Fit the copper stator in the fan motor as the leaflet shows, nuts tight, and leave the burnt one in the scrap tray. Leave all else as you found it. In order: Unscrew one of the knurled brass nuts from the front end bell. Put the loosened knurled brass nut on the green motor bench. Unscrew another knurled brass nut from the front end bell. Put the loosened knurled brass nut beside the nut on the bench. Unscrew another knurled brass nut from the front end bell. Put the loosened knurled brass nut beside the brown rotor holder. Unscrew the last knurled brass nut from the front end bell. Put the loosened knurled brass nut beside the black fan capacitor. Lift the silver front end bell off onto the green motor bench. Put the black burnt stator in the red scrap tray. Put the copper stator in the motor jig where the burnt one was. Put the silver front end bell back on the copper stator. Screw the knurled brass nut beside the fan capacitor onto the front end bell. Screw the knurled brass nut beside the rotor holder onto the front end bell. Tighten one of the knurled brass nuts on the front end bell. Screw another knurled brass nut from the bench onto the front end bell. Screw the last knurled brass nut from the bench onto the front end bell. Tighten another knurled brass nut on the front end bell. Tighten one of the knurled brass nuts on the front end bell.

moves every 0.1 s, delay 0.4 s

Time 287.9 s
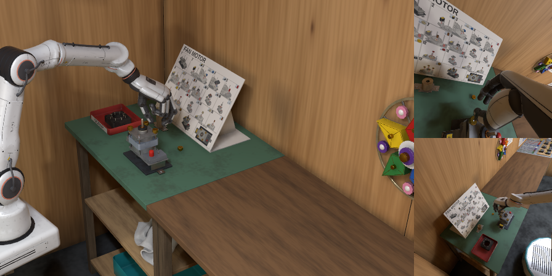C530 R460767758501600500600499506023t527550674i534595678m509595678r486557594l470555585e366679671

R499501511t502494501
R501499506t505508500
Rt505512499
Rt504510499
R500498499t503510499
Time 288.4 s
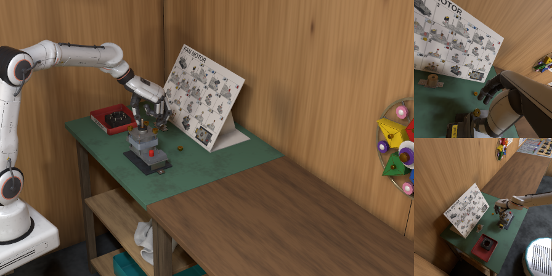C530 R455768759500600500600500506048t515525677i534595678m509595678r486557594l470555585e364678670

Rt503510499
R502498503t504511498
R504498508t504512498
R508498510t504513498
R513498508t505515498
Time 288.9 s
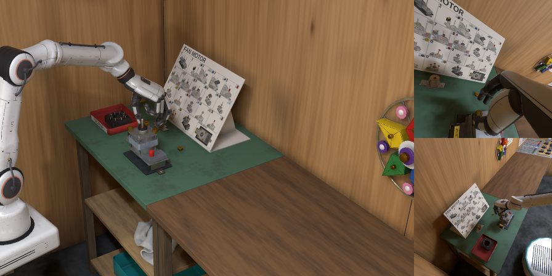C530 R455769760500600499600500507042t519531678i534595678m509595678r486557594l470555585e365679671

R514499502t502514497
R510499495t499507498
R504499490t498496501
R499499487t497492502
R497499487t497492502
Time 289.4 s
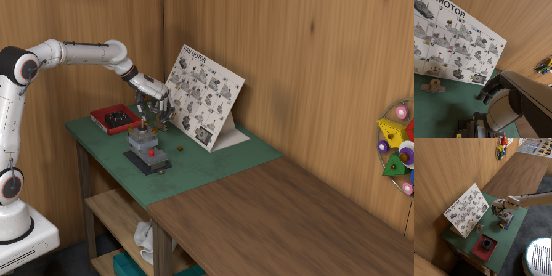C530 R459768764500600499600500507031t524543676i534595678m509595678r486557594l470555585e367680675

R496499486t493490502
R492500486t489487502
R488500486t485484502
R486500491t482478503
R486501498t482473504
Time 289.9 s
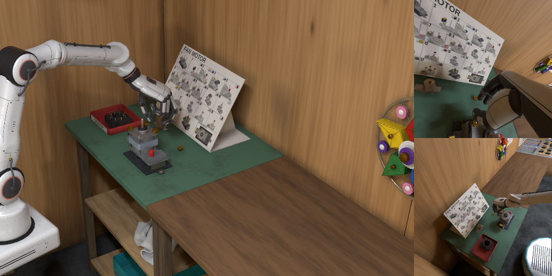C530 R460768760500600500600500506026t531548675i534595678m509595678r486557594l470555585e367679672

R491505505t485469505
R494506509t486464505
R495507506t490460506
R494507502t494458506
Rt498455506
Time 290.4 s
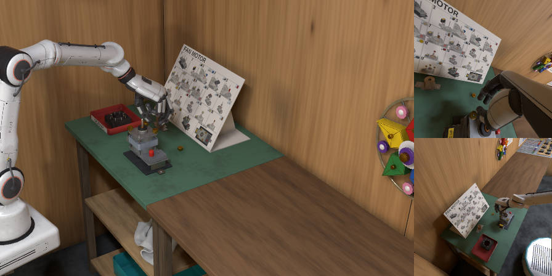C530 R457767757501600501600499506018t522556672i534595678m509595678r486557594l470555585e364678669

Rt500453505
Rt502451505
R496507498t503449504
R502506497t505448504
R505504496t505450504
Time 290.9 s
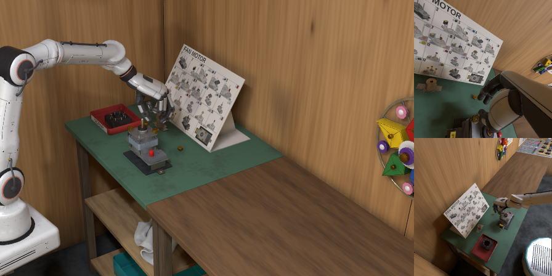C530 R458766760501600500600499507022t514552673i534595678m509595678r486557594l470555585e365679671

R505500496t505454503
R500496497t504459501
R494491499
R489491500500496500500t501479499
R490494500500491499500t499524500
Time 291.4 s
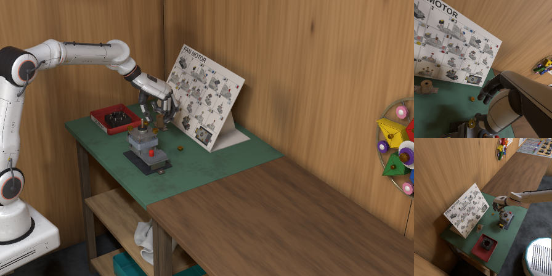C530 R462765758501600500600499507037t520537677i534595678m509595678r486557594l470555585e367679671

R487500499501487499500t498534500
R483500499501484499500t498529499
R481499499501483499500t499514498
R481500499501483499500t500506499
R486509499501487499500
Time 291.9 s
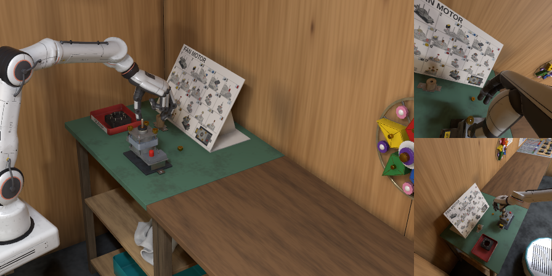C530 R459763759501600500599499516058t522516678i534595678m509595678r486557594l470555585e365678669

R492517499501492500500
R497515499
hold
hold
Rt500502500i500498500m500498500
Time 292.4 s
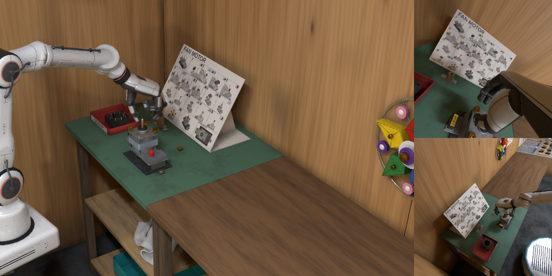C530 R450766759504600501591496542036t521537677i534595678m509595678r486557594l470555585e359676661

Rt500505500i500495500m500495500
Rt500505500i500495500m500495500
Rt500505500i500495500m500495500
Rt500504500i500495500m500495500
Rt500505500i500495500m500495500
Rt500505500i500495500m500495500
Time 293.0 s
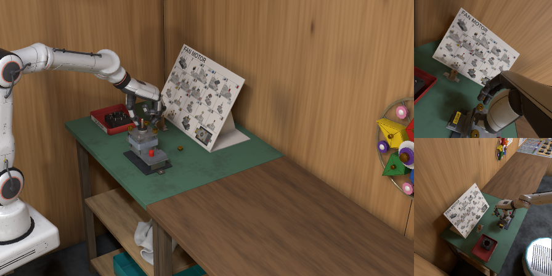C530 R450768759503600502590497543032t521540677i534593678m509593678r486557594l470555585e359676661

Rt500505500i500495500m500495500
Rt500505500i500494500m500499500
Rt500505500i500499500
Rt500509497i499495498m500494497r500500499l500500499
Rt502520493i498489496m499488495r500500496l500500496
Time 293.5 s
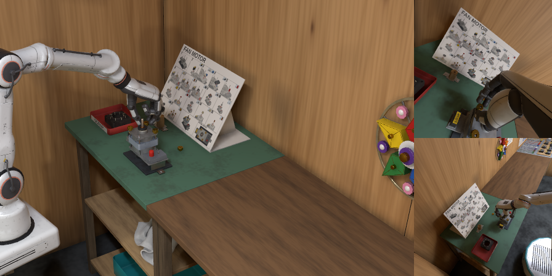C530 R450768759503600502590497543016t522547677i534585678m509585678r486557594l470555585e359676661

Rt502523491i497487495m499486494l501500496
Rm499488495r500500496l501501496
R500500499t502523491i497487495r500500496l501501496
R500500499500506500500t502523492r500500496
R500500499500514500500r500501496l500501497
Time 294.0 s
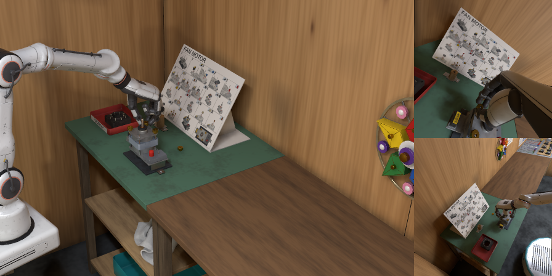C530 R450768759503600502590497543009t522552676i534582678m509583678r486557592l470555583e359676661

R499500499500519500500t502526490i497485494m500487494r500501496l500501497
R499501498499520500500t504529488i497484494m500486493r499501496l500501497
R499501498499520500500t505532487i496483494m499484493r499501496l500501497
R500501498499519500500t506532487m499483492
R500501497499519500500t507531487m499482492r500502498l500501498
